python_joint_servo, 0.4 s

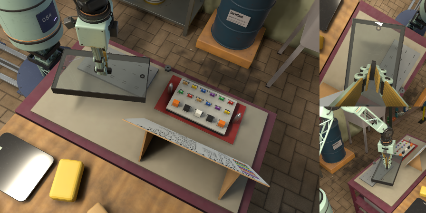R joints 23 28 115 -2 37 -44, 640 -261 1037, -1 -2 -100, -38 93 -1, 13. Torso joints 138. Base. Camera 1022 -716 1800, -16 47 -87, 89 44 8
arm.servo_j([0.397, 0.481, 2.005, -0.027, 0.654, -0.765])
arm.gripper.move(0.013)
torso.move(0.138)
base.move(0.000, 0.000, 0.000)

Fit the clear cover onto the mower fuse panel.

arm.servo_j([0.315, 0.517, 1.935, -0.008, 0.683, -0.365])
arm.gripper.move(0.000)
